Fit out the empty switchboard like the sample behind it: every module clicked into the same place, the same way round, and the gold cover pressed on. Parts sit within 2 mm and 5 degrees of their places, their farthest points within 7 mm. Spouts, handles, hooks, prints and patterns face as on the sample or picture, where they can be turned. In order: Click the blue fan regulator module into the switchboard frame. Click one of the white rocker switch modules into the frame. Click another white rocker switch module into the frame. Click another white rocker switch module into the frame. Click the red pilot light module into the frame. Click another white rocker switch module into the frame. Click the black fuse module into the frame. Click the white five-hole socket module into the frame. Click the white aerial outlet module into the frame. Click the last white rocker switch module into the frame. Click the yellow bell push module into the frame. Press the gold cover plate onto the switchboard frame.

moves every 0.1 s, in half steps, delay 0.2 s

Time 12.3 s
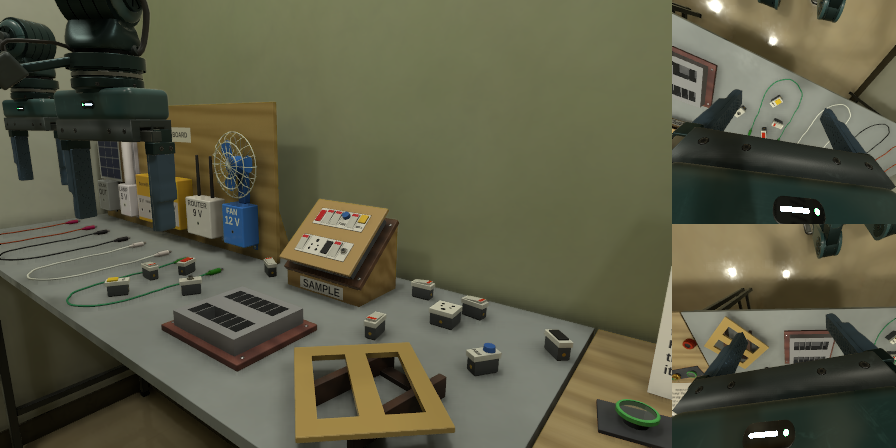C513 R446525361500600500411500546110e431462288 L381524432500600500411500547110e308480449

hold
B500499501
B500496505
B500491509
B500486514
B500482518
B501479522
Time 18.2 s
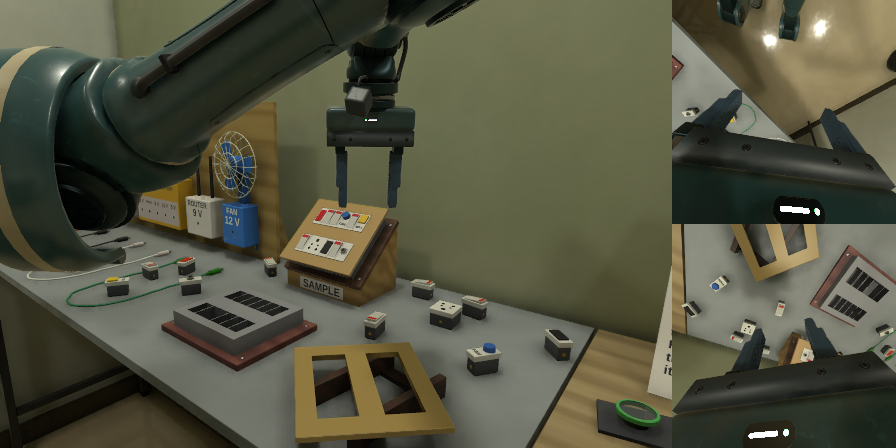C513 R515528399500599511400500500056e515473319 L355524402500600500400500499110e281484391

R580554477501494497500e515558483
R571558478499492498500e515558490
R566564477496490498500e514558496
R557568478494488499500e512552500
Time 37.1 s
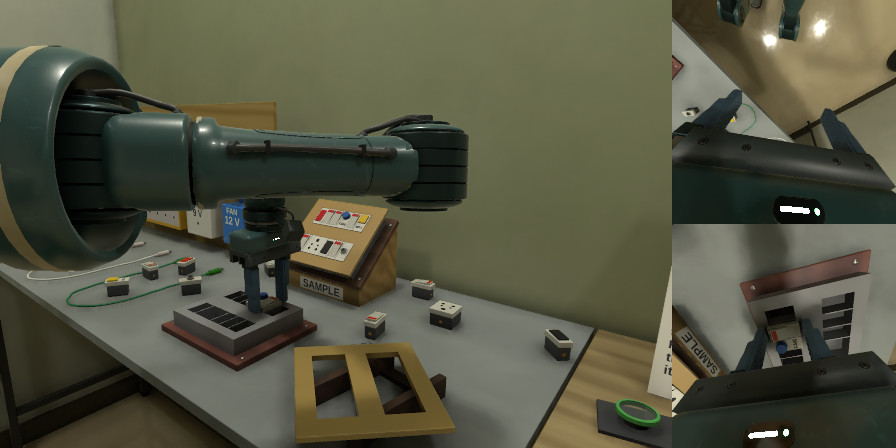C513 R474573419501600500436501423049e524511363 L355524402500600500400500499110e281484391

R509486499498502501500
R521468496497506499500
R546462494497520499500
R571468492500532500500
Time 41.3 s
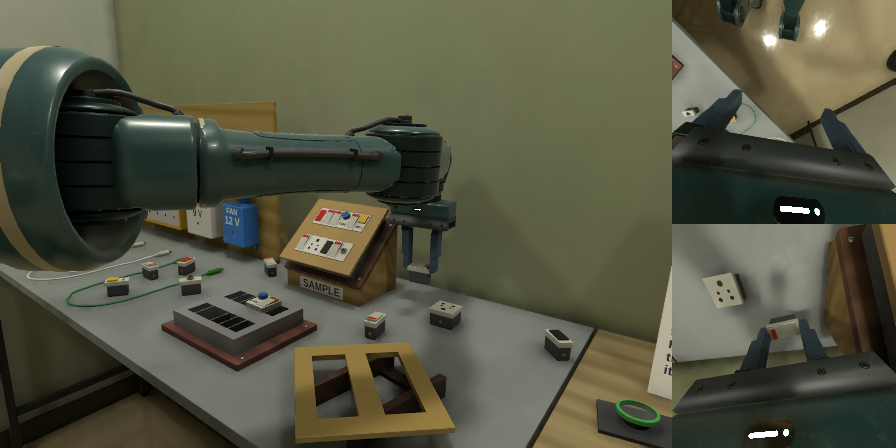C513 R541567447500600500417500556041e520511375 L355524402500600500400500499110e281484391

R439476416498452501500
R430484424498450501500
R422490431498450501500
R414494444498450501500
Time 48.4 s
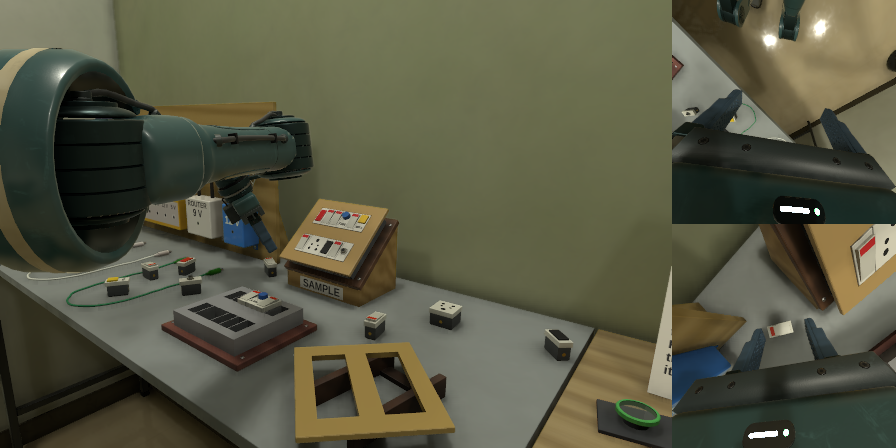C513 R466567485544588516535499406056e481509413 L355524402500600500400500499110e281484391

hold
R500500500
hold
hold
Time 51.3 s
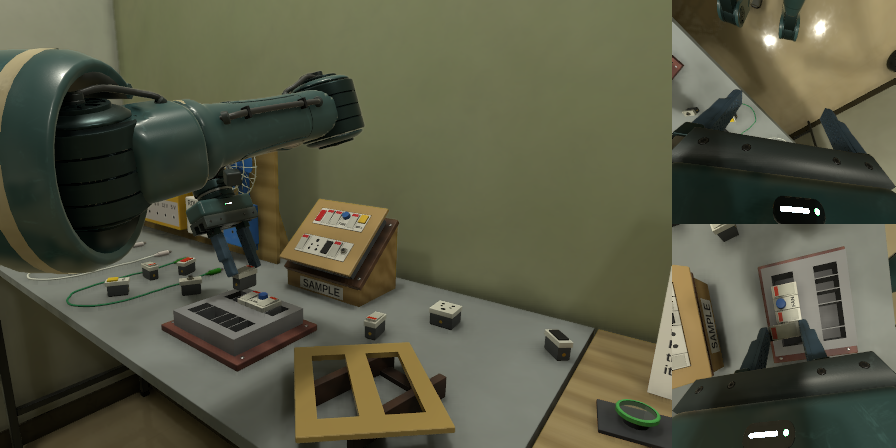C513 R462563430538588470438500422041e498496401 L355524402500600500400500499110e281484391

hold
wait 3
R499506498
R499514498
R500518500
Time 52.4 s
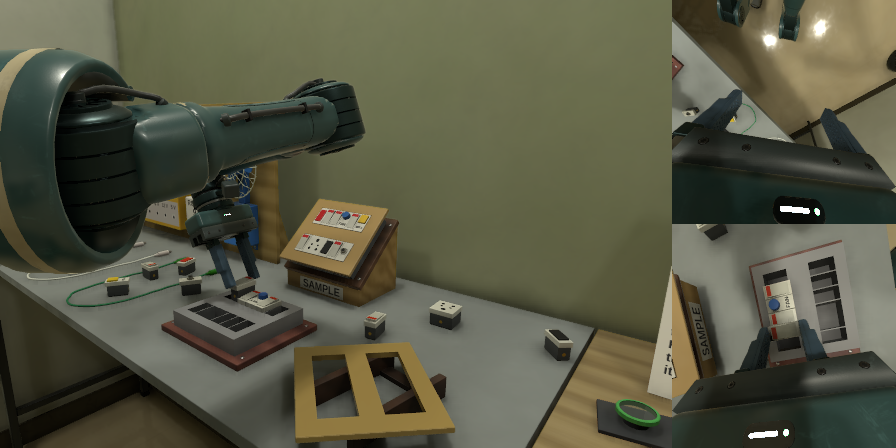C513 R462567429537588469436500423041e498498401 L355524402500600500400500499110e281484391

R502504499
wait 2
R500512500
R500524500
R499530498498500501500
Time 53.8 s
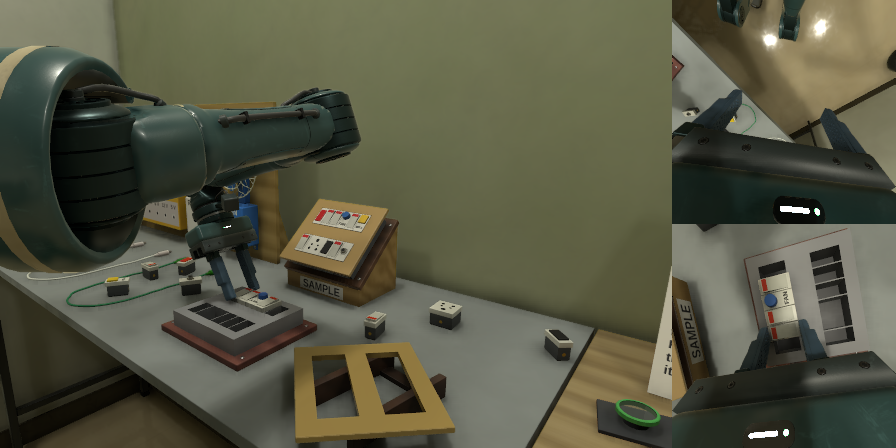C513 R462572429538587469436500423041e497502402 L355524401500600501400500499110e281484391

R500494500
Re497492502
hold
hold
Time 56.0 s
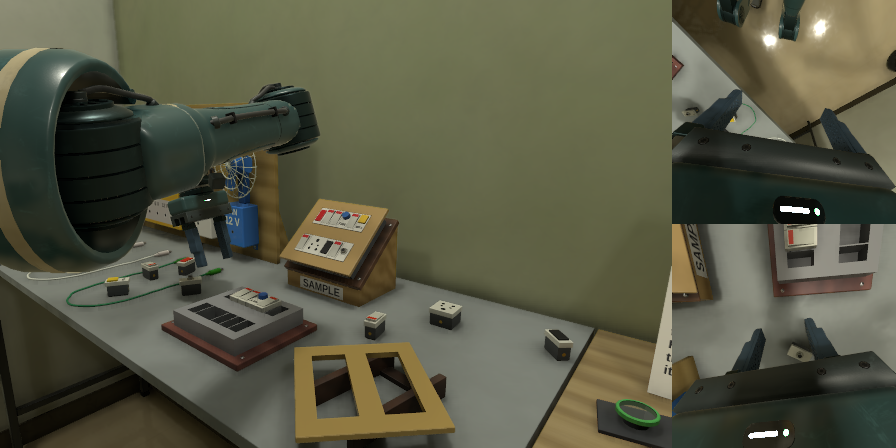C513 R442565455524596485450499414056e481499412 L355524402500600500400500499110e281484391

R435506584510484520500e428518520
R438506578510484520500
R443510570509486518500
R459514555506490513500
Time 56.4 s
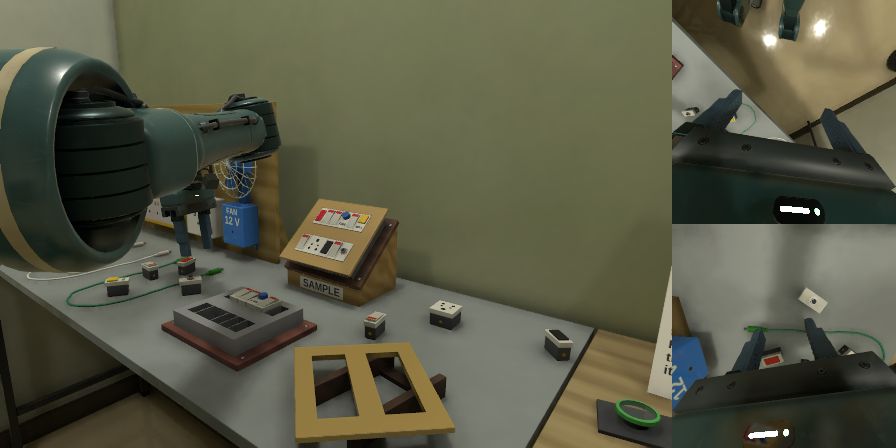C513 R428566474511599494460499408056e466503417 L355524402500600500400500499110e281484391

R472518537505492508500
R486514519
R495506508
hold
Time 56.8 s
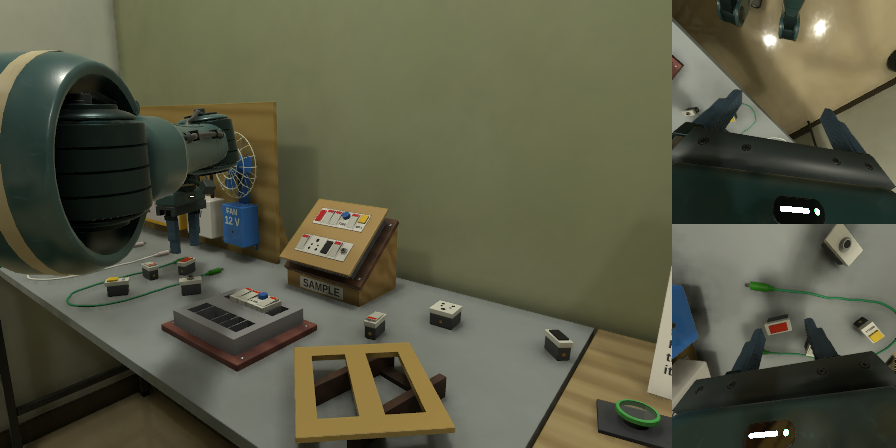C513 R419568485501600499468499405056e451508419 L355524402500600500400500499110e282484391

hold
hold
hold
hold
R500504504
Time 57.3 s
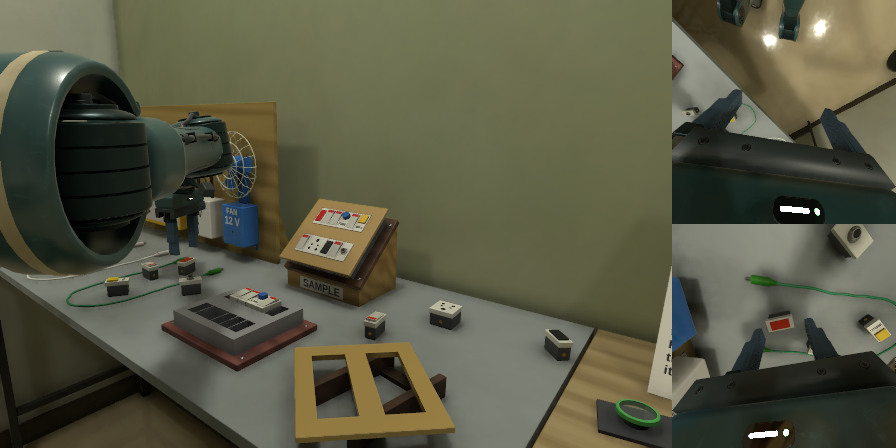C513 R418569487500600500469500405056e450509419 L355524402500600500400500499110e281484391

R501510509
R498520508
R497526507
R499528506
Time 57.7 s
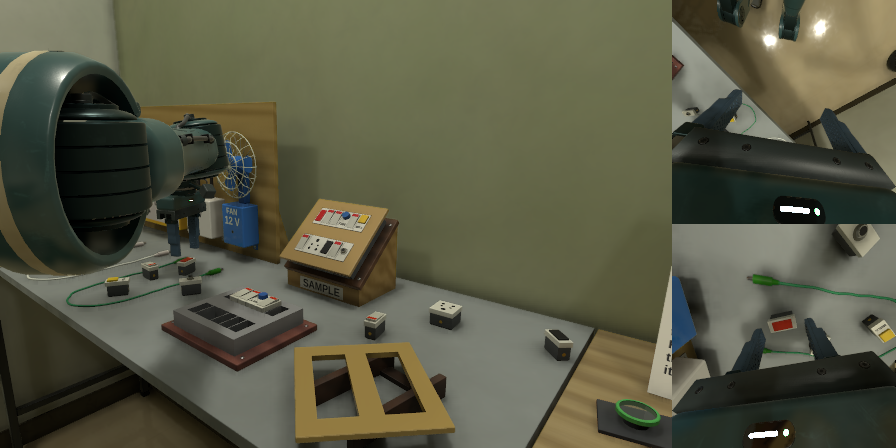C513 R418571488500600500469500405056e448510419 L355524402500600500400500499110e281484391

R498524501
R500514500
hold
hold
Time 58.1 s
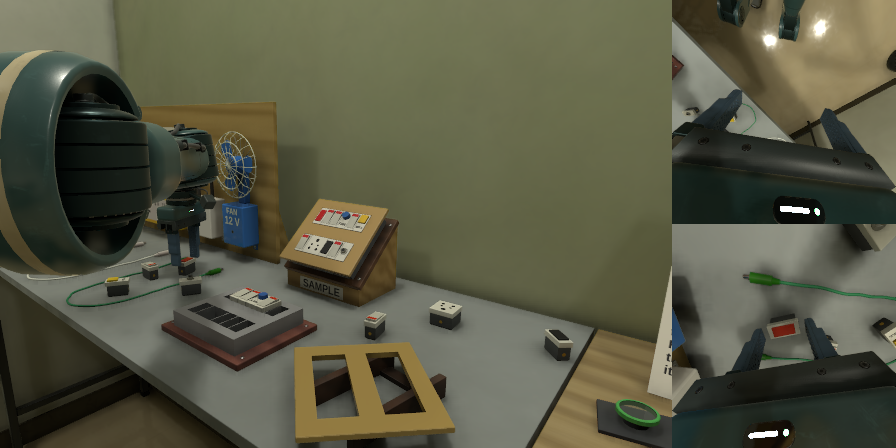C513 R417576489500600500469500405056e444513419 L355524402500600500400500499110e281484391

R500500500498500501460
R500500500498500501460
R500500500500500500460
R500500500500500500460
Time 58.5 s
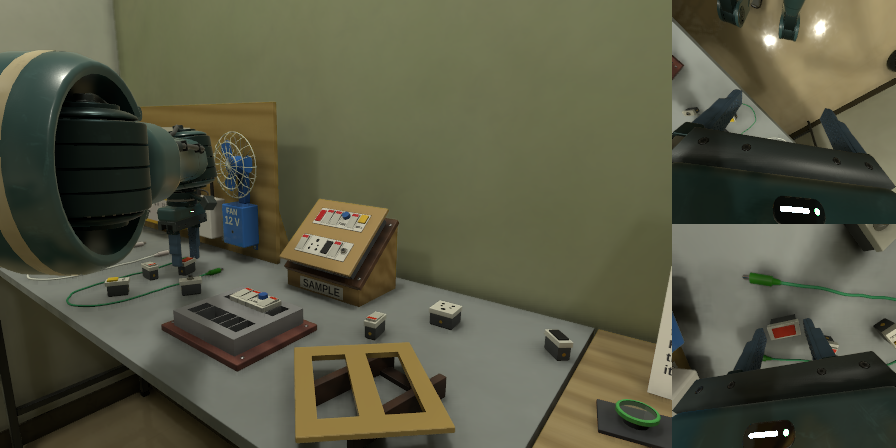C513 R418577489500600499469499405048e443514419 L355524402500600500400500499110e281484391

R500500500500502500490
R499500498500500500490
R500496500500500500490
R503480498
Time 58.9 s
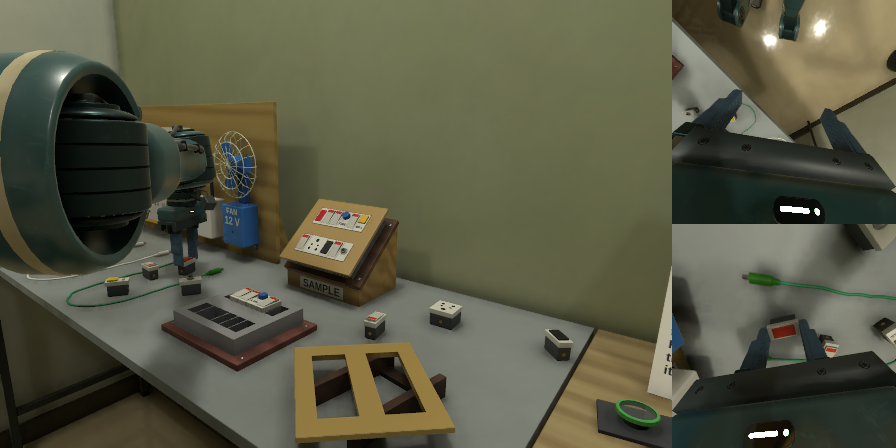C513 R417577489500600499468500405041e443514419 L355524402500600500400500499110e281484391

R506462491500502500500
R518450476500506500500e578460502
R529448460500510500500e597454495
R542456444500512500500e611460483
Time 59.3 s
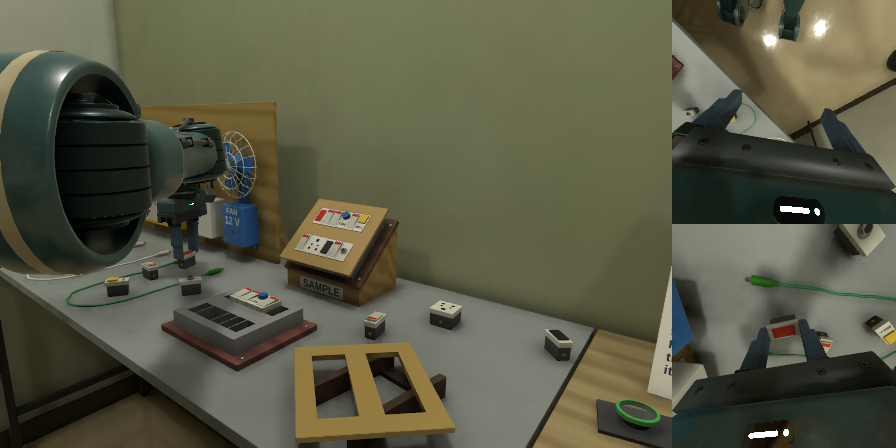C513 R418572488500600500468500405041e447511419 L355524402500600500400500499110e281484391

R552466426498514501500e621468470
R562476415498516501500e620474461
R562484412498516501500e610480453
R562494412498516501500
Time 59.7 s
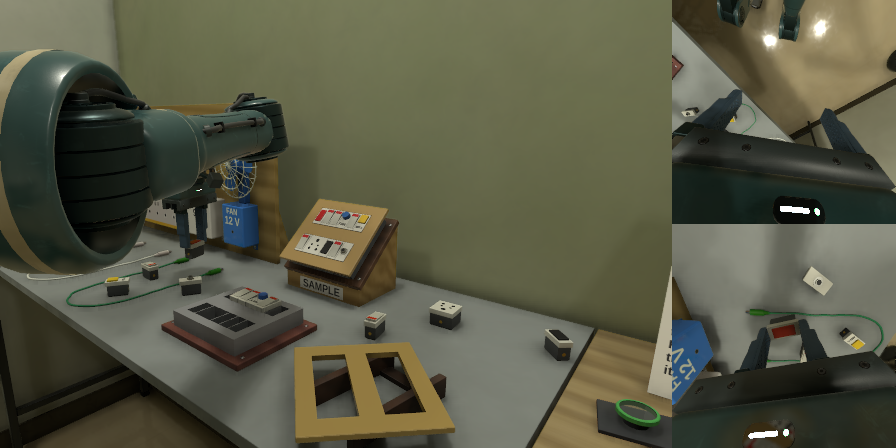C513 R428562474500600501458501409041e472502416 L355524402500600500400500499110e281484391

R563500414497516499500
R563502414497516499500
R562504415497516499500
R560506419498516501500
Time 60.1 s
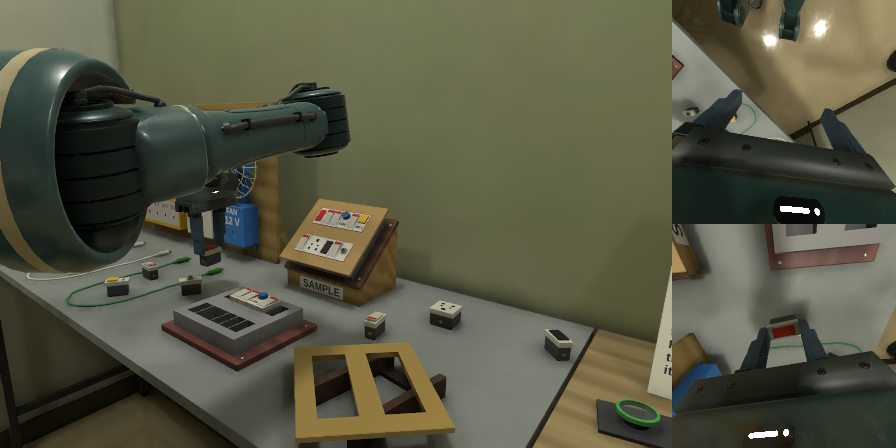C513 R442561454500600501447501415041e494500404 L355524402500600500400500499110e281484391

R553510428498514501500e557502437
R543514441499510498500
R529516460499506498500
R516514478
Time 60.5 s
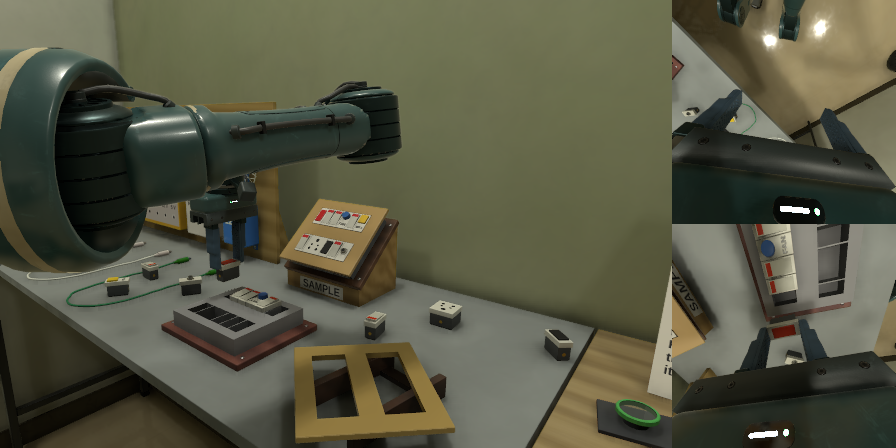C513 R453562439499600500439500421041e510501390 L355524402500600500400500499110e281484391

R506506494498502501500
R500500500
hold
R500500500
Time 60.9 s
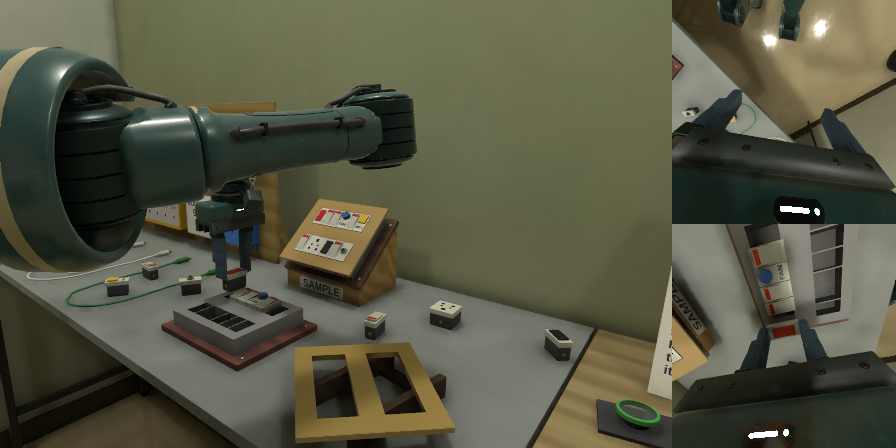C513 R457564433500600500437500423041e514502385 L355524402500600500400500499110e281484391

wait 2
R502508499
R503516498499500498500
R502518499
R500516500
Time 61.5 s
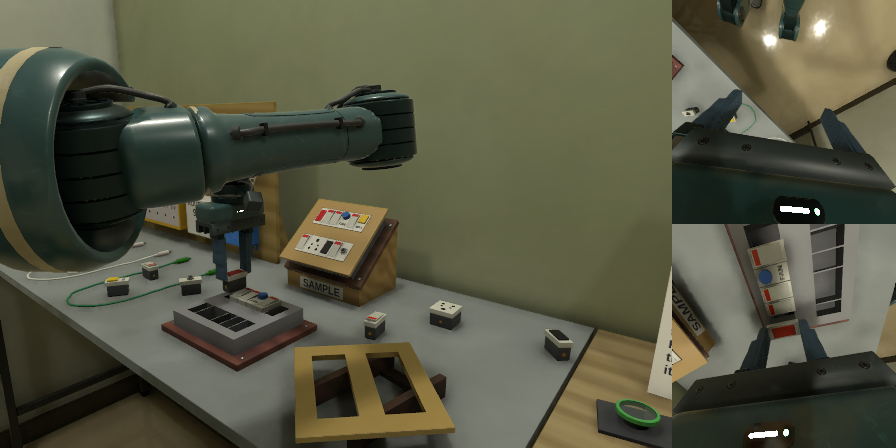C513 R457565433500600500436499423041e514502385 L355524402500600500400500499110e281484391

R500516500
R500514500
R500508500
hold
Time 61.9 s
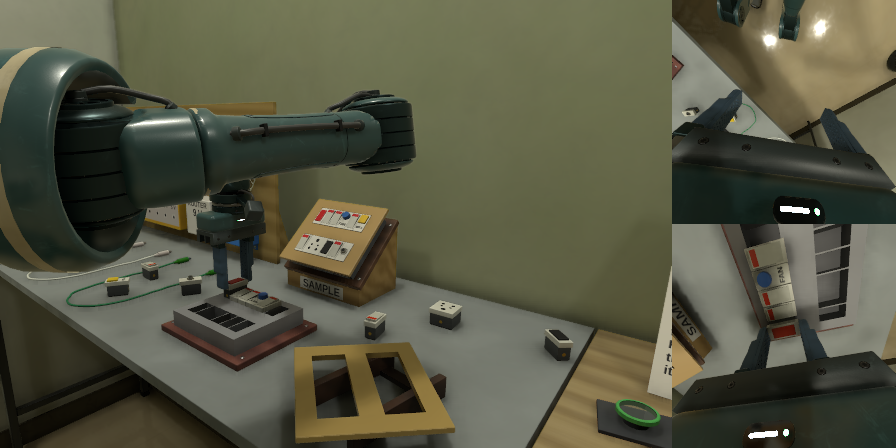C513 R458569433500600499436500423041e514503385 L355524402500600500400500499110e281484391

hold
R500516500
R502526499
R502530496
R503532493
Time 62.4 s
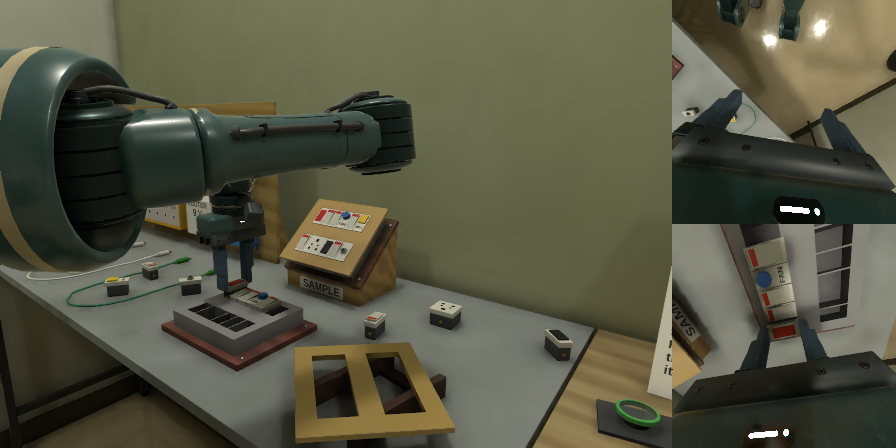C513 R458570433501600499436500423041e514504385 L355524402500600500400500499110e281484391

R505540492
R505538490
R505544490
hold
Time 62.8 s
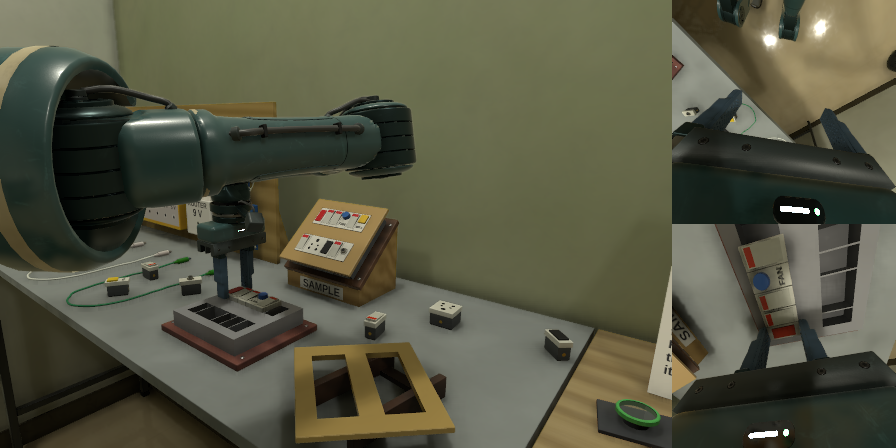C513 R458573433500600500436500423041e514505385 L355524402500600500400500499110e281484391

R504524495
R500504500
R500498500
hold
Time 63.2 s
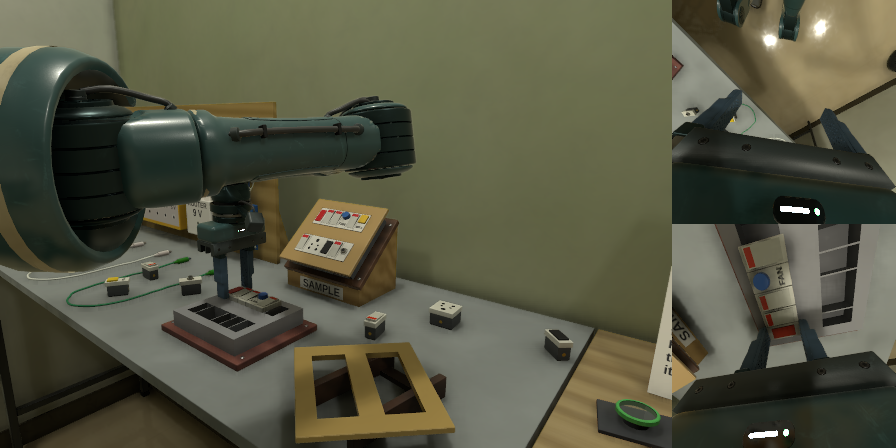C513 R458573433500600500436500423041e514505385 L355524402500600500400500499110e281484391

hold
hold
R500498500500500500510
R500498500500500500508
hold
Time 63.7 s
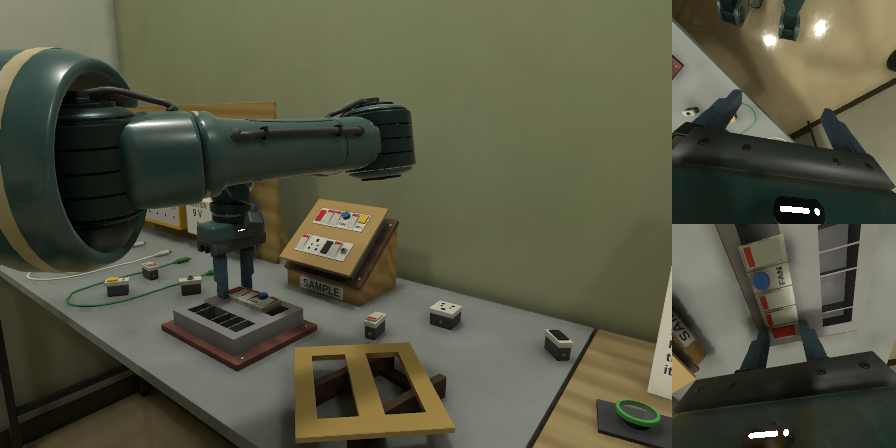C513 R458573433500600500436500423041e514505385 L355524402500600500400500499110e281484391

hold
R498498501498500501505e496494505
R493486507498504501500e490486511
R484476515500510500500
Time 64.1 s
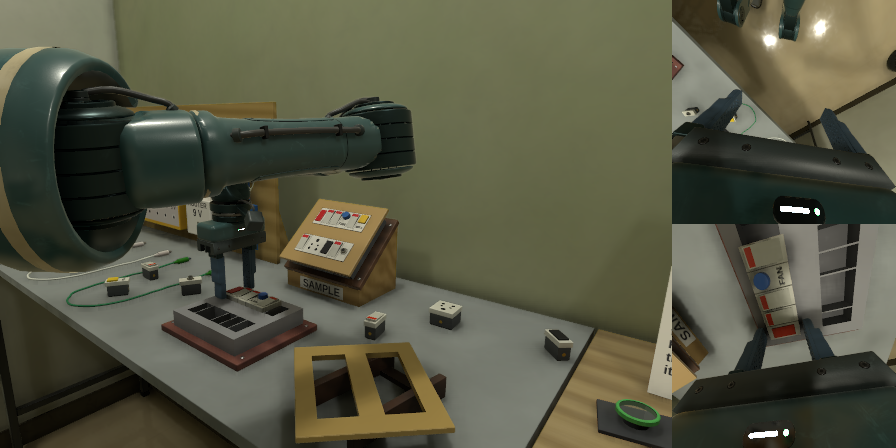C513 R458573433500600500436500423051e514505385 L355524402500600500400500499110e281484391

R465474527500524500500
R448476541500538500500
R437484550500550500500
R430490554500556500500
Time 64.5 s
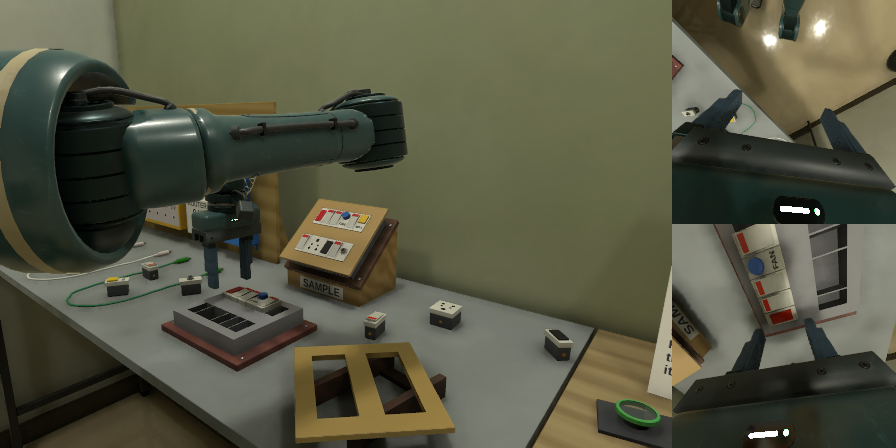C513 R453568437500600499429499429056e510502389 L355524402500600500400500499110e281484391

R429494555500560500500
R429496555502562499500
R429498555502560499500e426492548
R427500557501560502500
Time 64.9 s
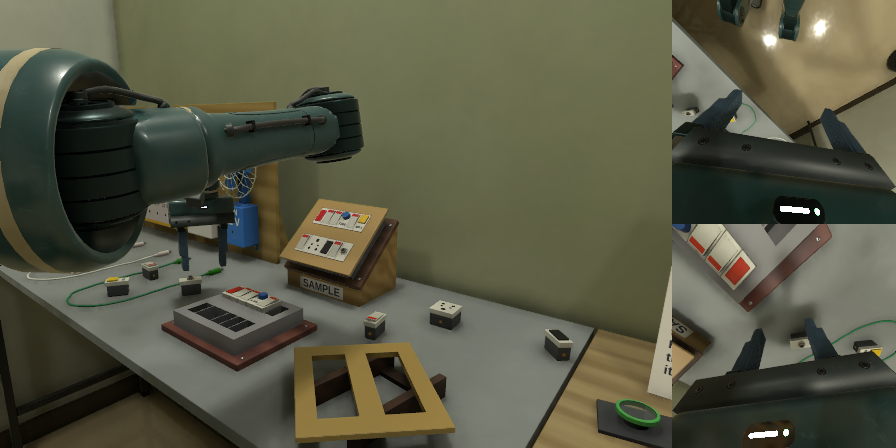C513 R440566447500600499409499459056e497501403 L355524402500600500400500499110e281484391

R430502557501560502500
R430504557500562500500
R430504557502562499500
R429504555503560501500
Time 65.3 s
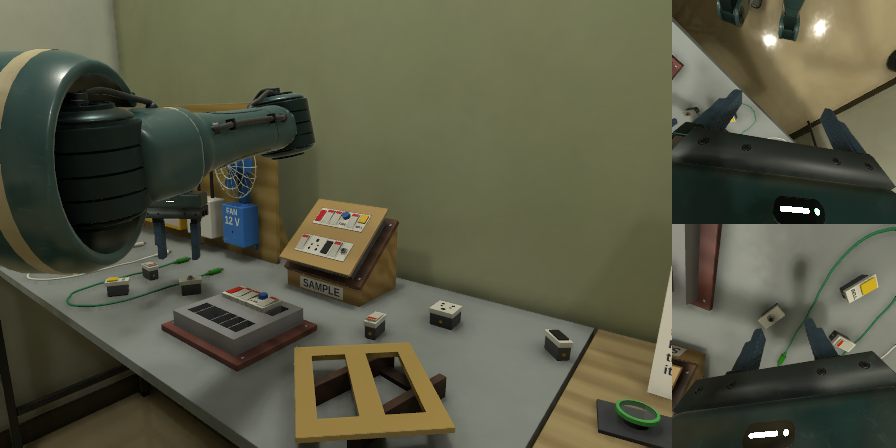C513 R423566461500600499401500510056e479501413 L355524402500600500400500499110e281484391

R435508551503556501500
R445510547502550499500e408508509
R459514536500536500500
R472514523501522502500
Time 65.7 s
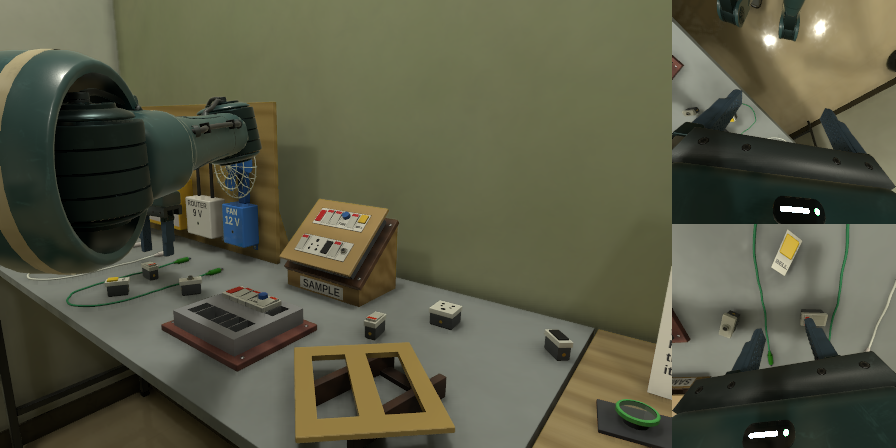C513 R409566472500600499413500549056e458504419 L355524402500600500400500499110e281484391

R488510510
R498502504502502499500
hold
hold
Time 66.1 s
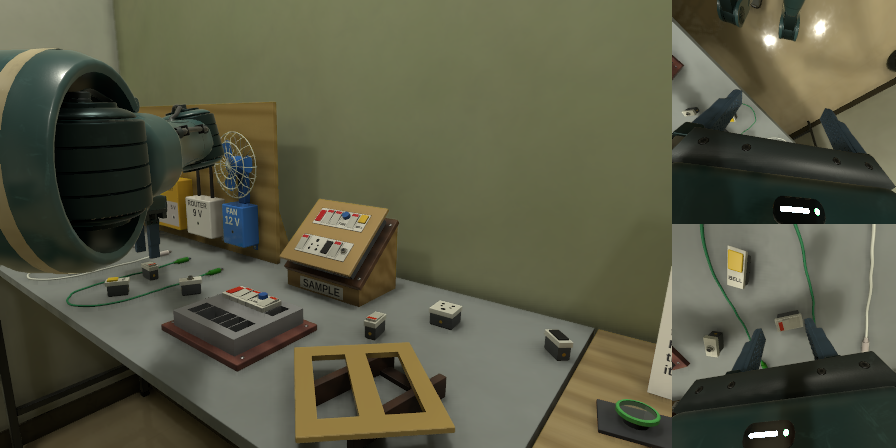C513 R401569478500600499427500569056e446506419 L355524402500600500400500499110e281484391

hold
hold
hold
R499506506
R498512508
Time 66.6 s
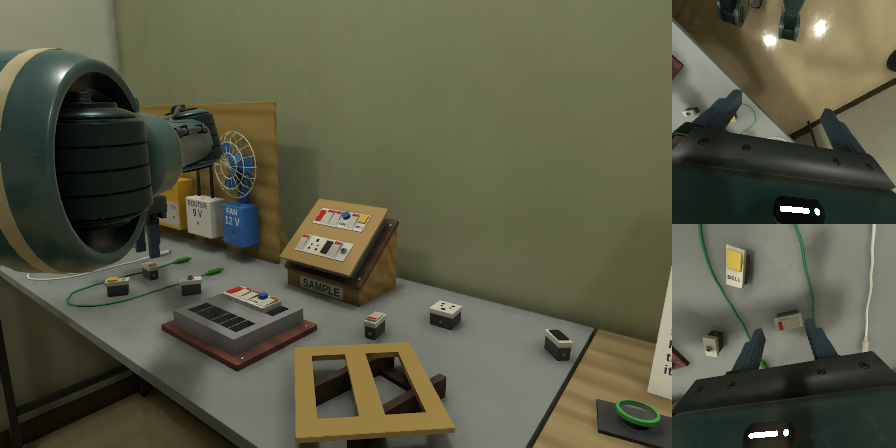C513 R401569478500600500427500569056e446506419 L355524402500600500400500499110e281484391

R498520508500502500500
R500526507
R499528506
R499526503500500500460
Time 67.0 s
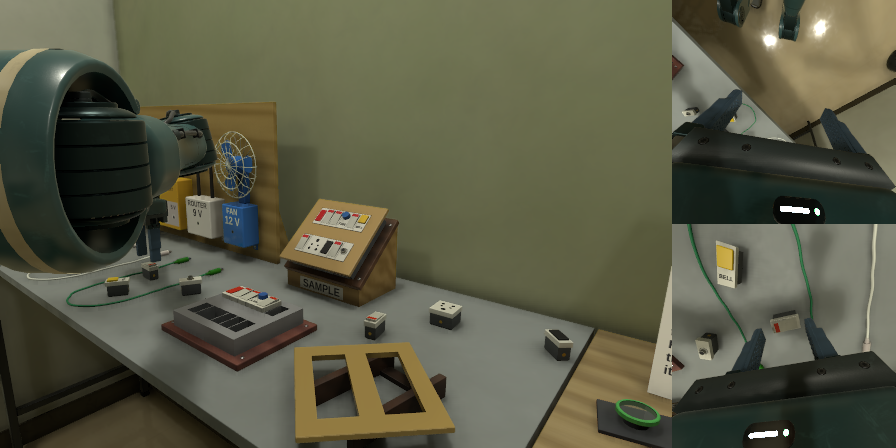C513 R400572480500600500428500569056e443508419 L355524402500600500400500499110e281484391

R500514500500500500460
R500504500500500500460
R500500500500500500460
R501498497500500500490
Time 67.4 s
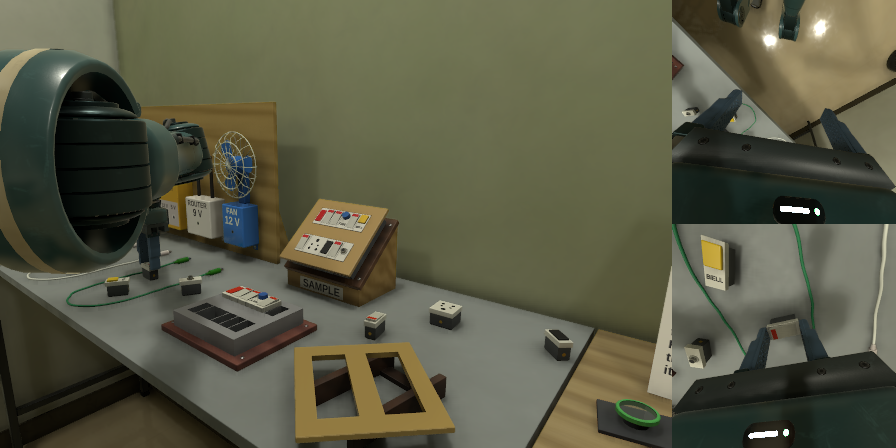C513 R400577480500600500428500569042e442511419 L355524402500600500400500499110e281484391

R504480495500496500490
R511460488500492500490
R527450468500480500500
R543450449500466500500e598456497
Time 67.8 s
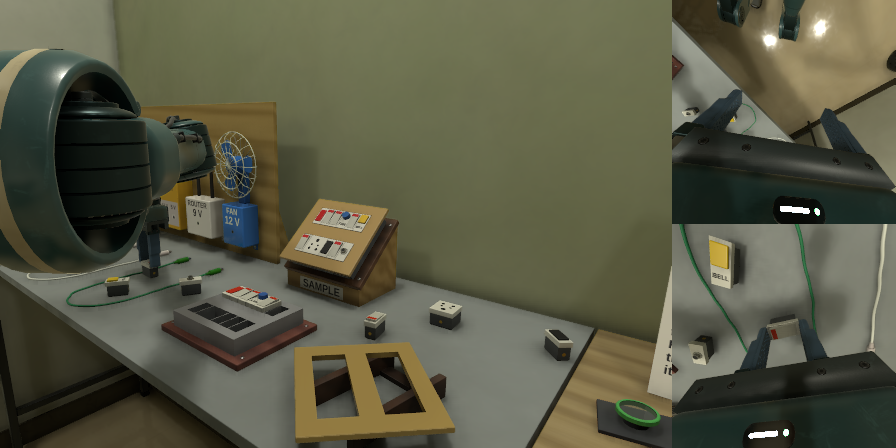C513 R401575480500600500427500568041e443510419 L355524402500600500400500499110e281484391

R558458432500456500500e613458487
R568468421498450501500e617464475
R572478416498446501500
R572486413497444499500
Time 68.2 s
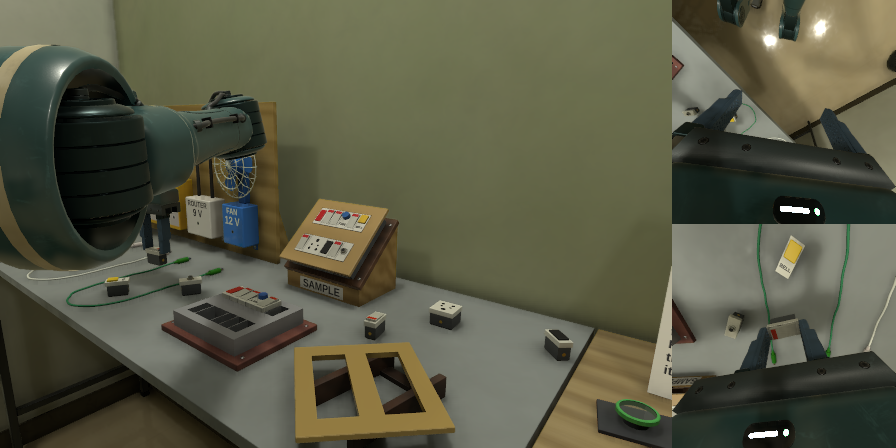C513 R411564468500600501411500545041e463502418 L355524402500600500400500499110e281484391

R572490413499444498500
R573496415499446498500
R573498415497446499500
R572500416497446499500e580498436
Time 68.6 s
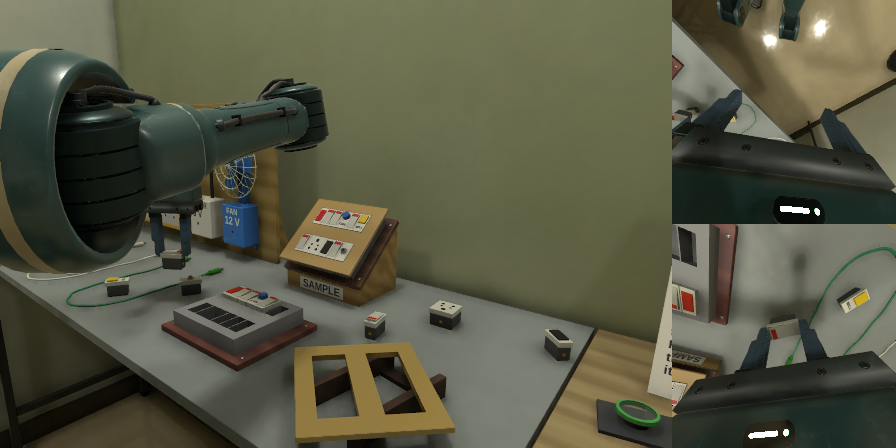C513 R425561451500600501401500511041e487498409 L355524402500600500400500499110e281484391

R572502416499446498500
R572502413500444500500
R572504413500444500500
R572506416499446498500
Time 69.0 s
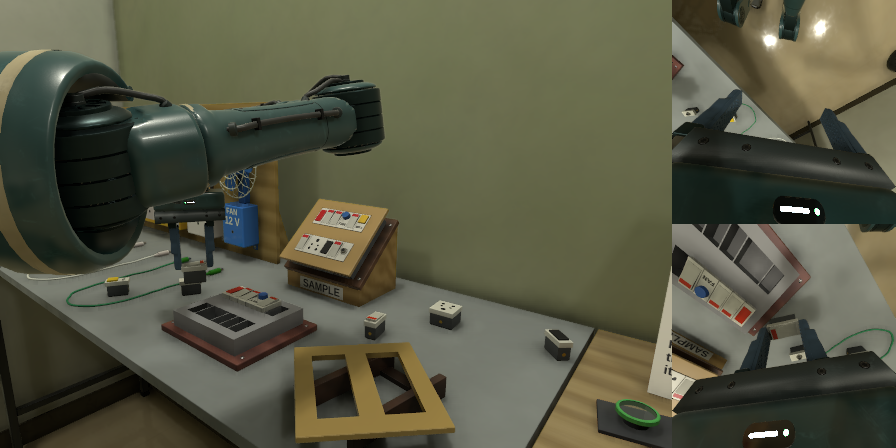C513 R442561430500600501406500465041e505498395 L355524402500600500400500499110e281484391

R567508423498452497500
R560510430497456499500
R545514447497468499500
R528516465499480498500
